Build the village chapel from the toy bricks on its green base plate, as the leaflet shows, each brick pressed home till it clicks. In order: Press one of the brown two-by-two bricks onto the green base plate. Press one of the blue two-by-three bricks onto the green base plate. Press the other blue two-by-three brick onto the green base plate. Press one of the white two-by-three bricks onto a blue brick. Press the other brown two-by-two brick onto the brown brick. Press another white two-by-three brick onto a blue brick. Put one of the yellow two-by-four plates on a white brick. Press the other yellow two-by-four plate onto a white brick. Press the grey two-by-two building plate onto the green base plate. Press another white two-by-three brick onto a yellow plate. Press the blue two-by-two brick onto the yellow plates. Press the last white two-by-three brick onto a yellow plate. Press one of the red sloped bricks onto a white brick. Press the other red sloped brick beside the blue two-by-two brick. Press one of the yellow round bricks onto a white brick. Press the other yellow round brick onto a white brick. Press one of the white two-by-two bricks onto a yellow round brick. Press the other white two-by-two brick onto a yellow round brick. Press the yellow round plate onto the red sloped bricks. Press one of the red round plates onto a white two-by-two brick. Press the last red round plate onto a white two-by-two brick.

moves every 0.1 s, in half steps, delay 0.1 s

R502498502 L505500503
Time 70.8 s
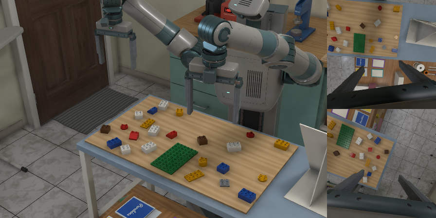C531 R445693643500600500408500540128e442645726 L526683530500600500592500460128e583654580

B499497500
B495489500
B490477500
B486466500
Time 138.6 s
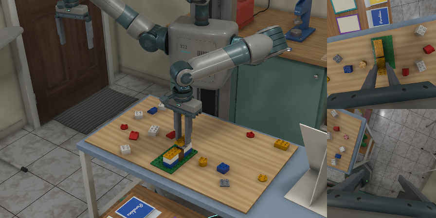C531 R397693695500600500409500540128e394645778 L506739580500600500423500563031e584659613

L502510502
L502520500
L502522500500498500500
L500514500
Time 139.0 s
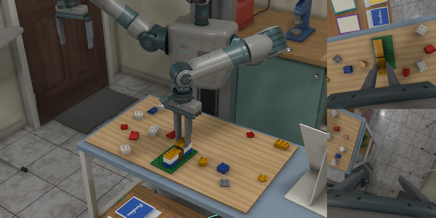C531 R397693695500600500409500540128e394645778 L506741580500600500423500563031e584660612

L498506500
L496502501
hold
L502502498
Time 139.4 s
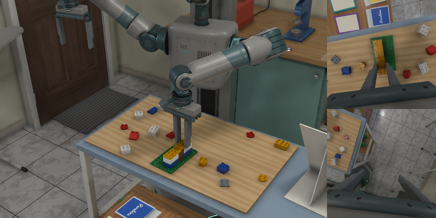C531 R397693695500600500409500540128e394645778 L505743580501600500422501563031e583661612

L505502495
L507502495
L506504497
L504508501
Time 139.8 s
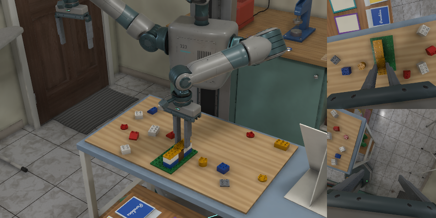C531 R397693695500600500409500540128e394645777 L505743579501600500422500563031e583661612

L502518502
L503530504
L503530504
hold
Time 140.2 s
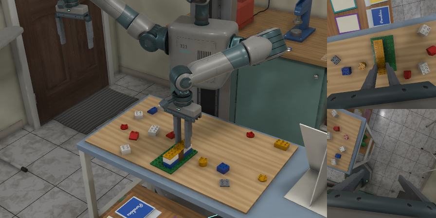C531 R397693695500600500409500540128e394645777 L506743579500600499422501563031e583661612

hold
hold
L503512504
L503504504502500500519
L503502504
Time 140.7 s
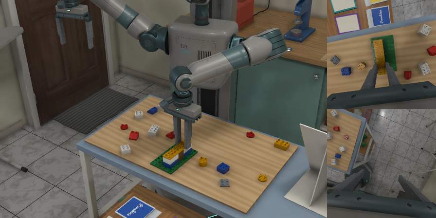C531 R397693695500600500409500540128e394645777 L505744579500600499422501563032e583662611

L502496502
hold
L505490503e496494503
L502474502e495486507
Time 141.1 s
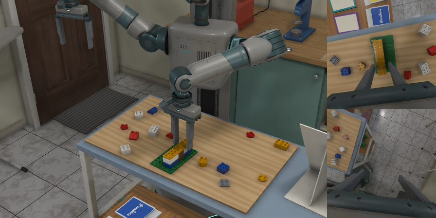C531 R397693695500600500409500540128e394645778 L505744580501600500422501563050e583662612

L507456495500498500500
L531456465500486500500
L561472432500472500500
L581492407500460502500
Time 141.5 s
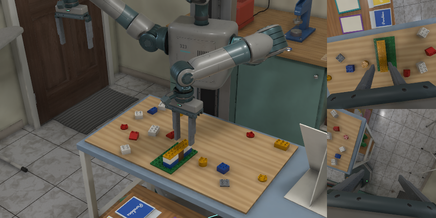C531 R397693695500600500409500540128e394645778 L508738576501600500419501559050e584659613

L586502398500458502500
L586510398500456500500
L584514401498458500500e521548479
L585522403498456498500
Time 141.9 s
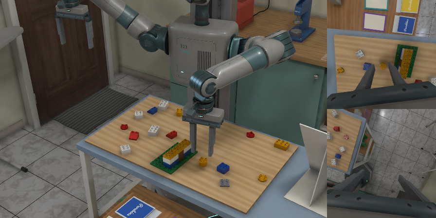C531 R397693695500600500409500540128e394645777 L523738558500600501407500536050e590663611

L581532407498458500500
L567538423498464500500
L550540444498472500500
L528528470498484498500
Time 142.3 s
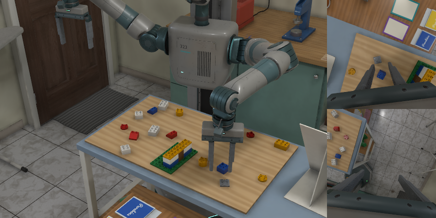C531 R397693695500600500409500540128e394646778 L537744542499600501401499512050e592672607

hold
hold
hold
hold
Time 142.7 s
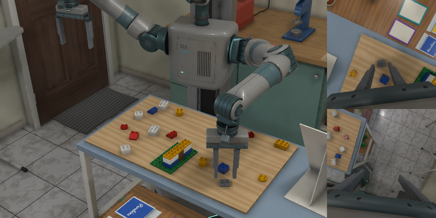C531 R397693695500600500409500540128e394646778 L539747539500600500400500507050e592675606

L502518500500500500494
L500536500500500500490
L502542502
L502532502500502500497
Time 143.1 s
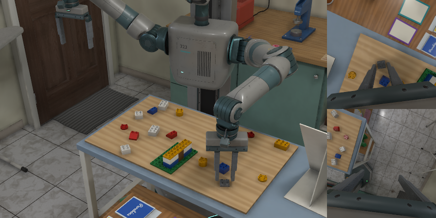C531 R397693695500600500409500540128e394646778 L539751539500600500400500507040e592676606

L502518502
L500508502
hold
hold
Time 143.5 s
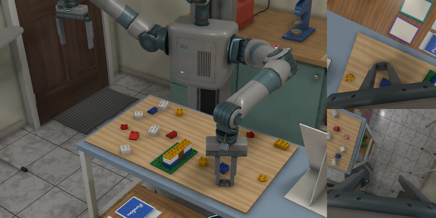C531 R397693695500600500409500540128e394646778 L539755539500600500400500507037e592678605

L502498502500500502496
hold
L502498502500500500497
hold
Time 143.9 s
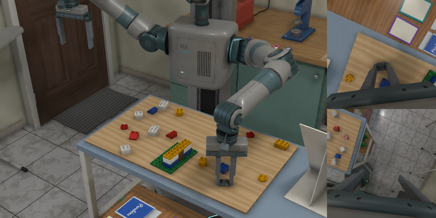C531 R397693695500600500409500540128e394646778 L539755539500600500400500507031e593678605

hold
hold
L502484502500500500490
L499466506500496500490
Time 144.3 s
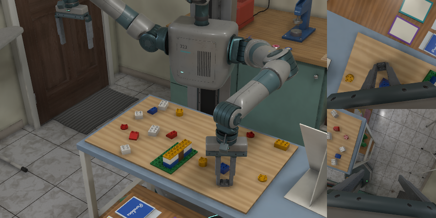C531 R397693695500600500409500540128e394646778 L539754539500600500400500507031e592678605

L477444524500480502490
L450434548500462500500e486468512
L429438567500450500500
L418452575500446500500
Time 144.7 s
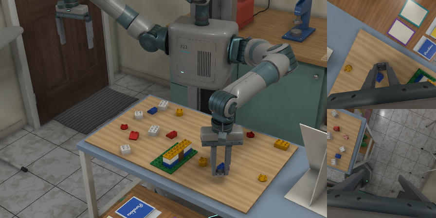C531 R397693695500600500409500540128e394645778 L533745544500600500400500492031e592674606

L413466580500446500500
L411476582502446500500
L409482584502446500500
L409486584502446502500
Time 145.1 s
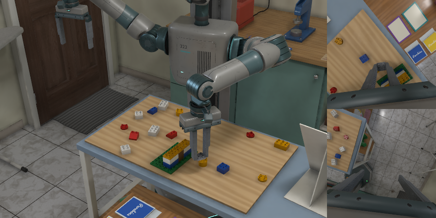C531 R397693695500600500409500540128e394645778 L517739558500600500409500459031e586666609

L409492584500446502500
L411496582500446502500e436470522
L424502572500454500500e438474521
L441504555500464500500
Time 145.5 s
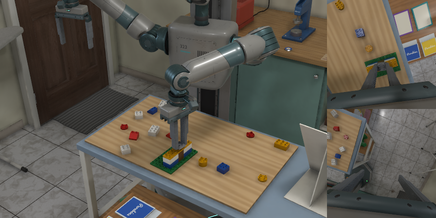C531 R397693695500600500409500540128e394645778 L502738571500600500425500434031e576660613

L467504533500478502500
hold
hold
hold
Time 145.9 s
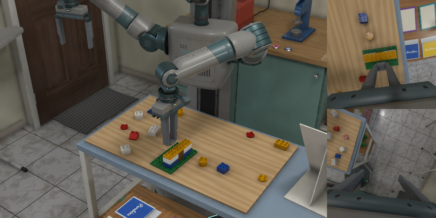C531 R397693695500600500409500540128e394645777 L494739578500600500437500422031e570657615

hold
L502520502
L502540502
L504558501
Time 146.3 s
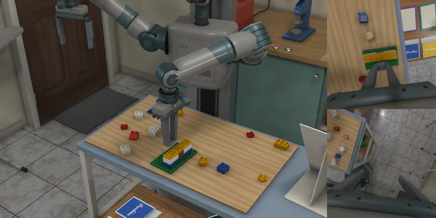C531 R397693695500600500409500540128e394645778 L494741579500600500437500422031e570657615

L504558501
L504544499
L504526499
L504514499
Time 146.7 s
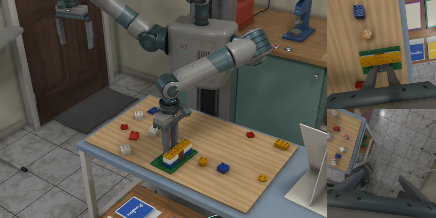C531 R397693695500600500409500540128e394645778 L494750578500600500437500422031e570662613

L504508501
L506506501
L506502501
hold
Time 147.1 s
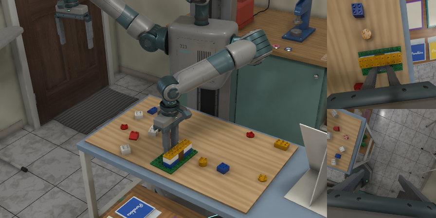C531 R397693695500600500409500540128e394645778 L494752578499600500437499422031e570663612

L504502497
L503502495
L501504496
hold
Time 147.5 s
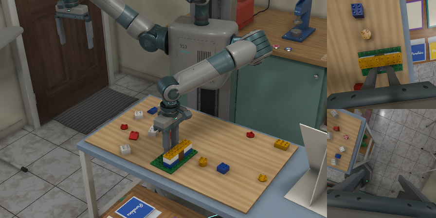C531 R397693695500600500409500540128e394645778 L495752578500600500437500422031e570663612

L502506502
L503510504
L503514504e497516492
L503516504
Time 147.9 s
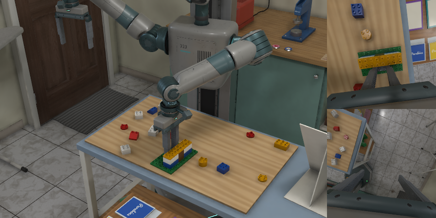C531 R397693695500600500409500540128e394645777 L495752578500600499437499423031e570663612

L503514504502500500500
hold
hold
L503506504
L503500504500500500515
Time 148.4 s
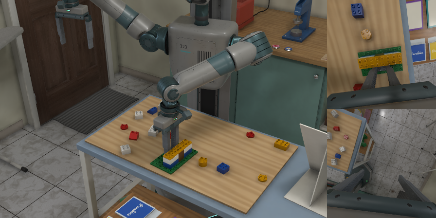C531 R397693695500600500409500540128e394645777 L495752578500600500437500423031e570664611

L503500504500500500506
hold
hold
L502498502
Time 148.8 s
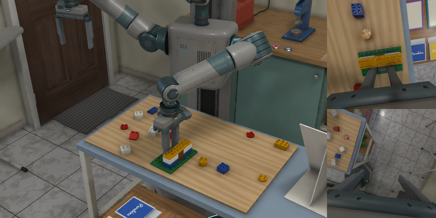C531 R397693695500600500409500540128e394645777 L494752578500600500437500423036e571664612

L502488502
L502480502
L502478502
L502486502
hold
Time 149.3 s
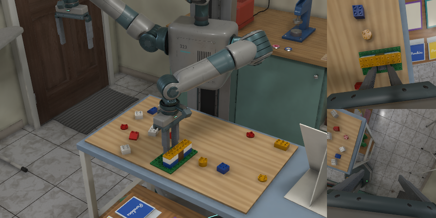C531 R397693695500600500409500540128e394645778 L494750578500600500437500423037e571663612

hold
L502498500500500500471
hold
L502498502
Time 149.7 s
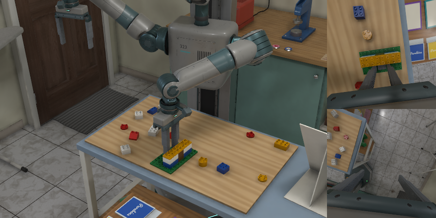C531 R397693695500600500409500540128e394645778 L494750578500600500437500423035e571663612

hold
hold
L502504502
L502510502
L502520502
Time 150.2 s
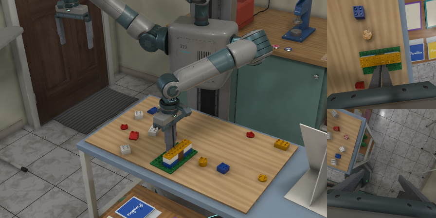C531 R397693695500600500409500540128e394645778 L494750578500600500437500423005e571663612

L502522500
L502524500
hold
hold
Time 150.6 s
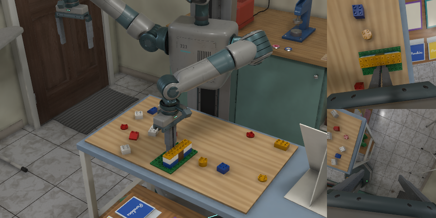C531 R397693695500600500409500540128e394645777 L494751578500600499437499423005e571663612

hold
hold
L502506500
L502492500502500500540
L502470502500500500540
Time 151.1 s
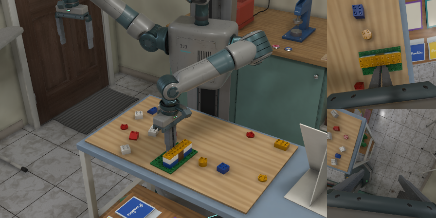C531 R397693695500600500409500540128e394645777 L494751578500600500437500423005e570664612

L501450508500502500539
L499448549498518500500
L497466589500534500500
L496486620500546500500
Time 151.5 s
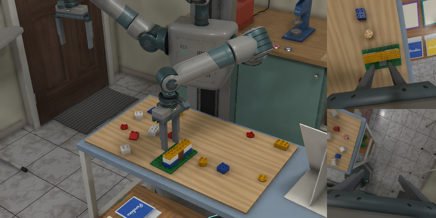C531 R397693695500600500409500540128e394645778 L494744583500600500432500427050e571660613

L492492626500548500500
L491496629500550500500
L491498631502550500500
L493500630502550502500
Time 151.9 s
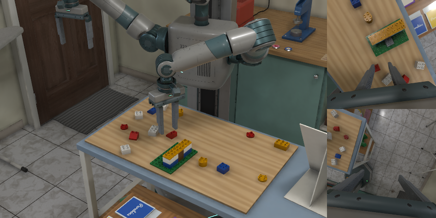C531 R397693695500600500409500540128e394645777 L492743602500600499415500447050e574654617

L493500630502550502500e484480515
L493502630502550500500
L491504631502550500500
L491504629502550500500
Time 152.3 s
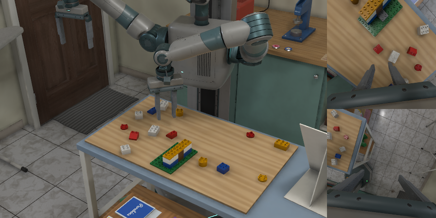C531 R397693695500600500409500540128e394645777 L490743629500600499402500480050e572650620

L491506629502550500500
L493508628502550500500
L492512626502548500500
L494514608502540500500
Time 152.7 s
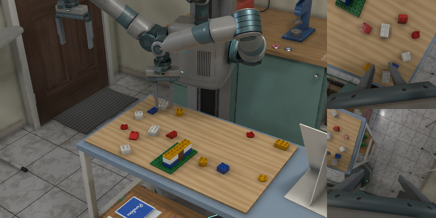C531 R397693695500600500409500540128e394645777 L489744649500600499400500507050e564647623

L496514583502532500500
L497510549502520500500
L501504522
hold
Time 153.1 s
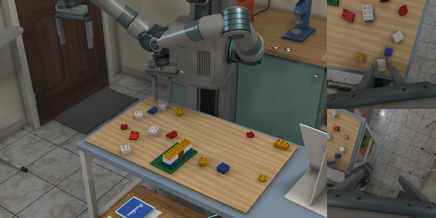C531 R397693695500600500409500540128e394645777 L487747666500600499404501529050e555647626

hold
L502498502
L502502502
L500516502
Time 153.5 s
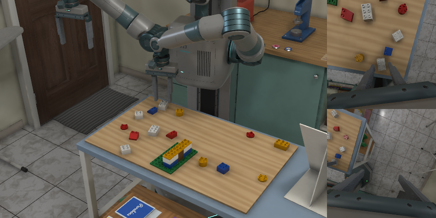C531 R397693695500600500409500540128e394645777 L487747666500600500404501530050e555647626

L502530500
L502532500e487512496
L502526500e490510498
L502516502e494506499
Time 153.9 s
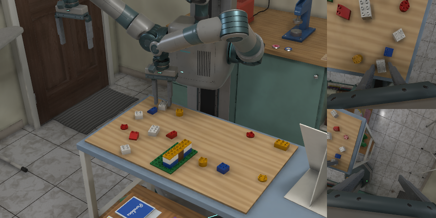C531 R397693695500600500409500540128e394645777 L487752666500600500404500529050e553649626

L502510502e495506497
hold
hold
hold
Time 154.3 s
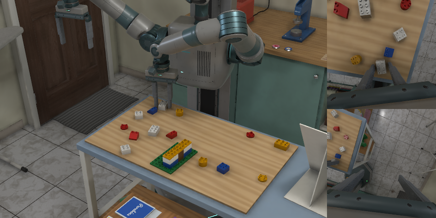C531 R397693695500600500409500540128e394645777 L487754666500600500404500530050e552649626

L502498502500500502468
hold
hold
hold
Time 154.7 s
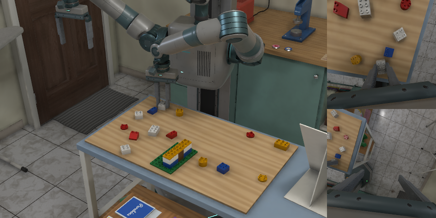C531 R397693695500600500409500540128e394645777 L487754666500600500404500530030e552649626

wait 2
L502482502
L503466495
L511448464500506500500
L519442426500512500500
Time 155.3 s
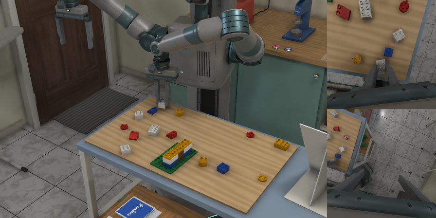C531 R397693695500600500409500540128e394645777 L487750665500600500405500530030e554648626

L527446395500514500500
L531458382500516500500
L532470378500516500500
L532476376498516498500
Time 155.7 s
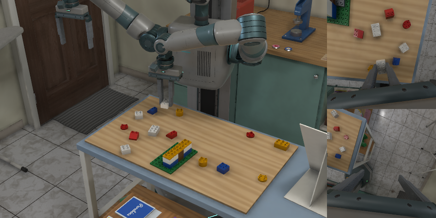C531 R397693695500600500409500540128e394645777 L492741647499600501408499538030e568650620

L530482376498516498500
L532486374498516500500e551532476
L532488374498516500500e547530479
L532490374498516500500e540530482
